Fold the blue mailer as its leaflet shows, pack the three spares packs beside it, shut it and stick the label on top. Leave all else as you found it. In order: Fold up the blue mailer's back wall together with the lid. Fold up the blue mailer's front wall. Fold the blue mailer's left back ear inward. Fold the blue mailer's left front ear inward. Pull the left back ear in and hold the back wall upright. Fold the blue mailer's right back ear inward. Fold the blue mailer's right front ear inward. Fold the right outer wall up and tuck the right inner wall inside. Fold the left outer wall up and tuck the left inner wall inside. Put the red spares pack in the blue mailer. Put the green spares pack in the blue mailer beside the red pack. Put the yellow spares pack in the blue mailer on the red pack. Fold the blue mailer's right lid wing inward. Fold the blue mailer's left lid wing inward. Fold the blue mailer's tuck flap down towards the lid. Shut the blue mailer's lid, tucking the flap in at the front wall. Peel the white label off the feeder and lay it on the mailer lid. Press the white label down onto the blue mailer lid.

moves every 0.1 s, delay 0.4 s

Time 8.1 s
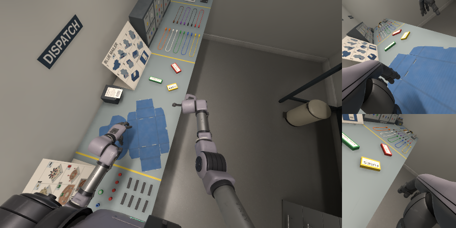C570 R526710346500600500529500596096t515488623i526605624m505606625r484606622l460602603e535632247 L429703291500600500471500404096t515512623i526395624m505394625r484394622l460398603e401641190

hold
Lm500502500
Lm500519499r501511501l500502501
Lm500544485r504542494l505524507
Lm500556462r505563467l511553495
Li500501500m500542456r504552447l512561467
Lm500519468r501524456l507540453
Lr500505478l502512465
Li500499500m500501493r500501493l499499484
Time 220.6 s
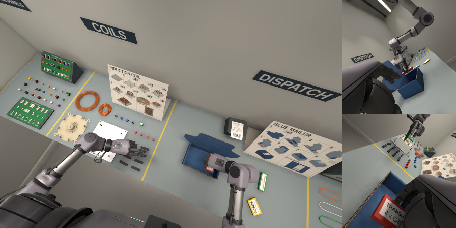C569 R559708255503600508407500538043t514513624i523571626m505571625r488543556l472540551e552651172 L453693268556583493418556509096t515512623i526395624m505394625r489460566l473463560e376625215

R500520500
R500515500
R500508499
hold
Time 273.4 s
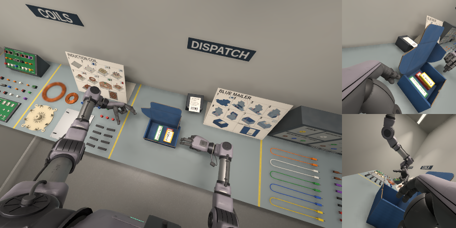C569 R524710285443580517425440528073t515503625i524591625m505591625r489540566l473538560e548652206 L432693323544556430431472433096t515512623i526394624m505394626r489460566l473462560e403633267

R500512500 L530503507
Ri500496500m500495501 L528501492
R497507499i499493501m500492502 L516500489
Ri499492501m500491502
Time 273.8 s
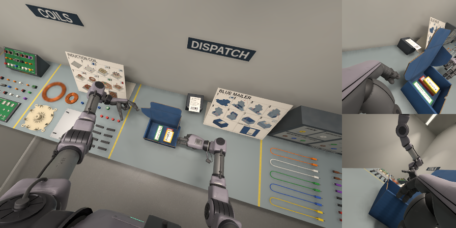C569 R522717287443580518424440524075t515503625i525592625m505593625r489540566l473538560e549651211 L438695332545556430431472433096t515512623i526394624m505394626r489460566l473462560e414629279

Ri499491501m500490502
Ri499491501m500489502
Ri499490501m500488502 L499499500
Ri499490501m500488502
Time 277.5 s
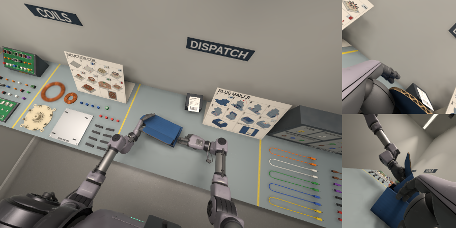C569 R522718287441578520425438524076t515503625i524588626m505599628r489540566l473538560e549651212 L475697315596523519519501402096t515512623i526394624m505393625r489461564l473462560e410647216

Rm500507498 L486495521507515505500t499491501i499506501r500500499
Rm500504499 L486494519507515506500t499487501i499510501r500501498
L487494518507516507500t500485502i499512501r500502497
L489494515507516507500t500491501i499511500
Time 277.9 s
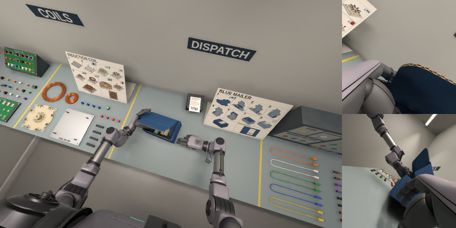C569 R522719286443580518423441525070t515503625i524590626m505585627r489540566l473538560e549650212 L467696323596524512512504401096t516512623i526394624m505392625r489459569l473462560e405645228

L491492515508515507500t500493501i499510500
L492491514508515507500t500496500i500504500
L492491513507516508500t500497500i500504500
L492492513507515508500t500501500i500500499m500502501
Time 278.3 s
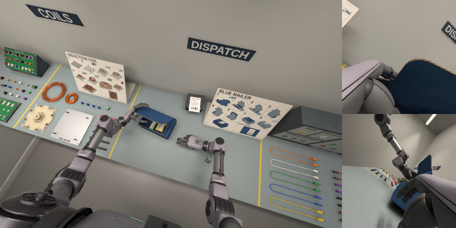C569 R522720286444581518423441525072t515503625i524590626m505590625r489540566l473538560e549651211 L461693330594533493488514402084t515498624i525406626m505393625r489460566l473462560e402642242

L492491514507515507500t500494500i500505500m500506501r500499499l500500499
L493491514507516507500t501481499i499510500m500513501r500500497l500500498
L495493510506512506500t502468495i499516499m500518500r500500497l500500497
L497496505503506503500t502469493i499516498m500517499r500500497
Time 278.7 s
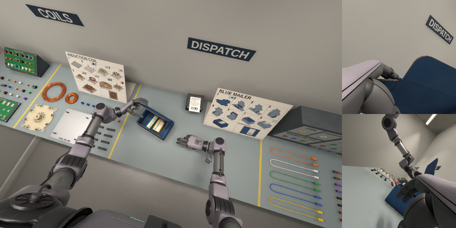C569 R522720286444581518423441525072t515503625i524590626m505590625r489540566l473538560e549651212 L457690335587544477465522409075t515493625i524413626m505393625r489460566l473462560e403639255

Lt499514500i501493500m500509499r500500502l500501502
Lt498526503i501486501r500499504
Li502484500r500499505
Li501494500r500499504
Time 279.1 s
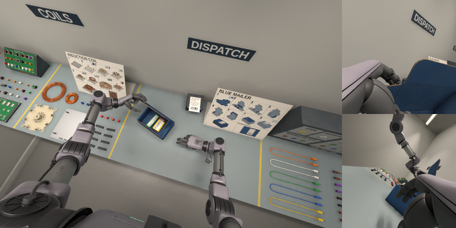C569 R522719287444581518423441525072t515503625i524590626m505590625r489540566l473538560e549651212 L454687340577554466447526420039t516471623i523424625m505409626r489460563l473462557e406636265

L501501500i500501500
hold
Lt500504500i500499500m500496500
Lt500507500i501494500m500492500
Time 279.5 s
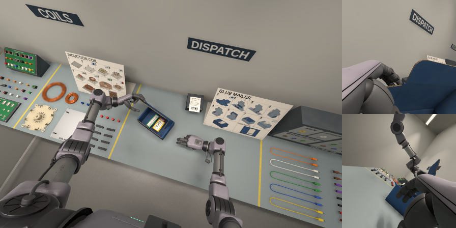C569 R522720286444581518423441525072t515503625i524590626m505590625r489540566l473538560e549651212 L454687340577554466446526420062t515490624i524412625m505415625r489460566l473463560e406635265

Lt500510500i501491500m500488500r500500499
Lt500510500i501491500m500490500
Lr500501499
Lm500498500r500501499
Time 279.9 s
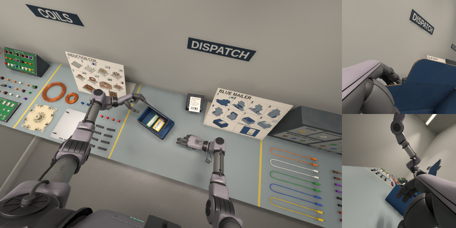C569 R522720286444581518423441525072t515503625i524590626m505590625r489540566l473538560e549651212 L454687340577554466446526420066t515493624i524413625m505412625r489459568l473463560e406636265

Li500499500
hold
L500500501
hold
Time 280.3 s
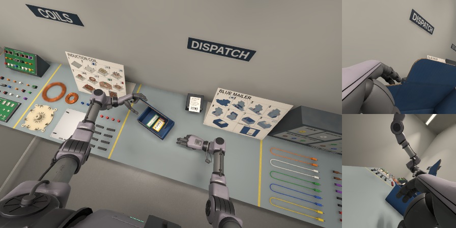C569 R522720286444581518423441525072t515503625i524590626m505590625r489540566l473538560e549651212 L454687340577554466446526420088t514504624i525402625m505401625r489460567l473463560e406636265

L500498501r500499500
L498495501
L492488501
L487483502
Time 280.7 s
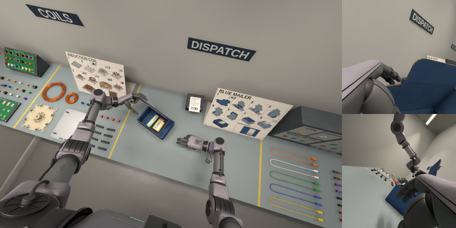C569 R522720286444581518423441525072t515503625i524590626m505590625r489540566l473538560e549651212 L454687340577554466446526420088t514505624i525402625m505401625r489461566l473463560e406635265

L482482505
L478485507
L475488509501501500500
L473491507502502501500
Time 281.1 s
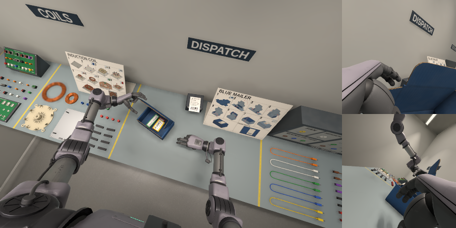C569 R522720286444581518423441525072t515503625i524590626m505590625r489540566l473538560e549651212 L452684341577554466446526420088t514505624i525402625m505401625r489460566l473463560e403634264

L472497495505505501500
L470501482509508502500
L471504473511510503500
L473504473511511503500
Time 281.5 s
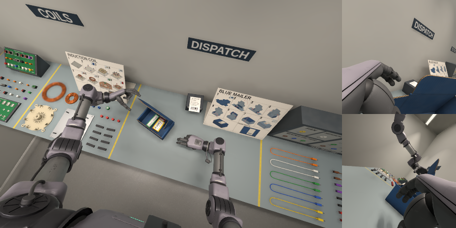C569 R522720286444581518423441525072t515503625i524590626m505590625r489540566l473538560e549651212 L442678344576555466445526421088t514505624i525402625m505401625r489460566l473463560e399629268

L484503483507507501500
hold
L500500500500501500500
hold
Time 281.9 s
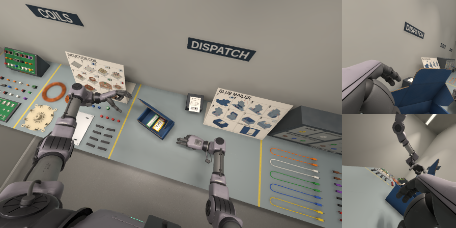C569 R522720286444581518423441525072t515503625i524590626m505590625r489540566l473538560e549651212 L430678336570562465435534432088t514505624i525402625m505401625r489460566l473463560e391626265

hold
hold
hold
R500481502500503500500 L508507495503497507500t501496500i500503500m500504500
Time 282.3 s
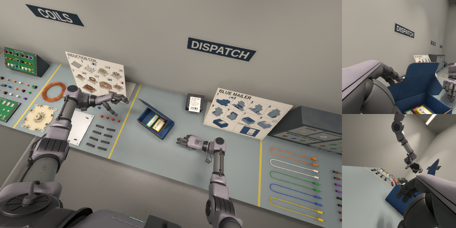C569 R522720286444581518423441525072t515503625i524590626m505590625r489540566l473538560e549651212 L427679333568564464432537436088t514505624i525402626m505401625r489460566l473463560e391626265

R500465503500505500500 L517513490505494513500t501493500i499507500m500507500
R500474499 L521516485506493514500t500490500i499509500m500510500
R500490500500501500500 L521515487507492514500t500490500i499510500m500511500
L521515488507492515500t500489500i499511500m500511500
L521515488507493515500t500489500i499511500m500511500
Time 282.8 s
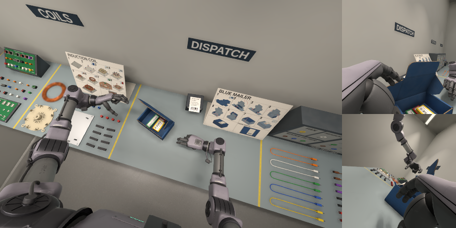C569 R522714287444581520424441527072t515503625i524590626m505590625r489540566l473538560e546652206 L429681332564570468431533435084t515503624i525404626m505403625r489460566l473463560e388627258

L522515488507493515500t500495500i499506500m500507500
L522516488507493514500t500495500i500502500m500503500r500500499l500500499
L522516488507493514500t500501500i500501500r500501500l500499500
L522516488507493515500t500498500i500504500m500504500
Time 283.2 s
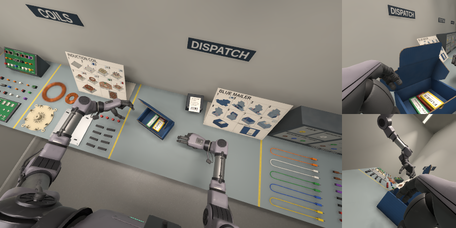C569 R522710287445581520424441528072t515503625i524590626m505590625r489540566l473538560e546652204 L437688327550584481432525431059t515490624i524417626m505416625r489460566l473463560e385631243

L521516488507493516500t500499500i500501500m500501500
L520517489507493515500t500490499i500505499m500505499r500499499l500500499
L519518490506493515500t500499500i500502500m500501500r500499500l500501500
L517519490505494513500t500499500i500501500
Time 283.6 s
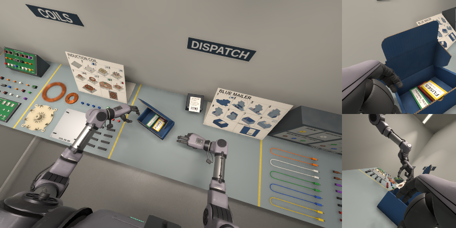C569 R522710287445581520424441528072t515503625i524590626m505590625r489540566l473538560e546652204 L446695322533594494435518426049t515486624i523421626m505421625r489460566l473462559e397641229

L511521493504496509500
L505524497
L501525500501500502500
L500523500
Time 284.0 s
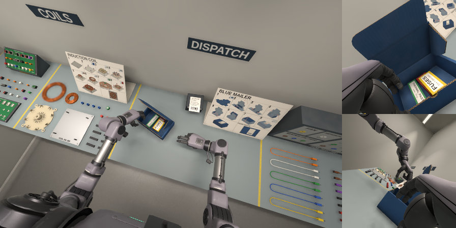C569 R522710287445581520424441528072t515503625i524590626m505590625r489540566l473538560e546652204 L453702318512599506440512421041t515481624i523425625m505425625r489460566l473462559e420649217

L500515499
hold
hold
Lt500499500i500502500m500501500
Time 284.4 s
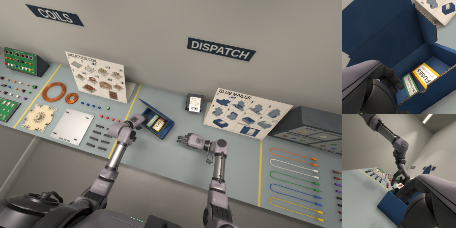C569 R522710287445581520424441528072t515503625i524590626m505590625r489540566l473538560e546652204 L455712317506599509441511420042t515482624i523425625m505424625r489460566l473463560e426650217

L500500500t500495500i500505500m500505500
hold
Li500505500m500505500
Lt500496500i500505500m500505500
Lt500496500i500505500m500505500
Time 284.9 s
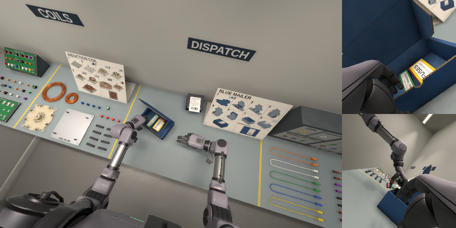C569 R522710287445581520424441528072t515503625i524590626m505590625r489540566l473538560e546652204 L455715317506599509441511420040t515481624i523426625m505426625r489460566l473463560e426651217

Lt500496500i500505500m500505500
Lt500496500i500505500m500505500
Lt500496500i500505500m500505500
Lt500495500i499505500m500505500
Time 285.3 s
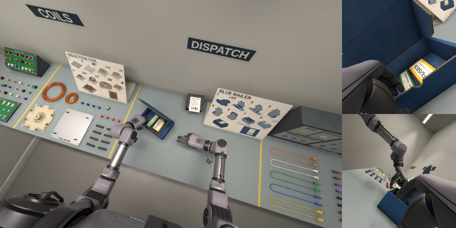C569 R522710287445581520424441528072t515503625i524590626m505590625r489540566l473538560e546652204 L455715317506599509441511420029t515476624i522432625m505432625r489460566l473463560e426651217

Lt500495500i499506500m500505500
Lt500495500i499506500m500505500
Lt500495500i499506500m500505500
Lt500495500i499506500m500505500
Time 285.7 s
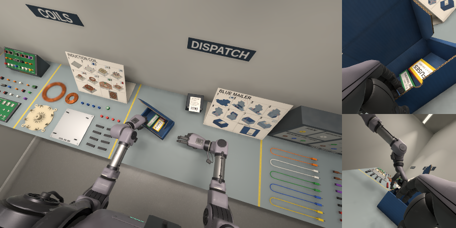C569 R522710287445581520424441528072t515503625i524590626m505590625r489540566l473538560e546652204 L455715317506599509441511420019t515471624i522438625m505438625r489460566l473463560e426651217

Lt500495500i500505500m500505500
Lt500495500m500505500
Lt500495500i500502499m500501500
Lt500496498i500505498m500502498
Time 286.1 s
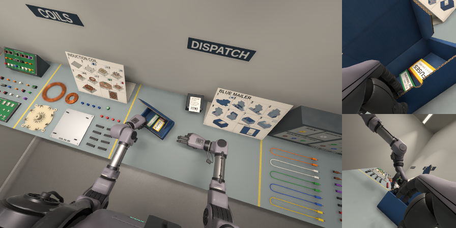C569 R522710287445581520424441528072t515503625i524590626m505590625r489540566l473538560e546652204 L455715317506599509441511420006t515465625i521445626m505444625r489460566l473463560e426651217

Lt501488495i499509496m500506496r500500498l500499498
Lt502481492i499513495m500510494r500500497l500500497
Lt503479491i499513495m500510495
Lr500500497l500500498
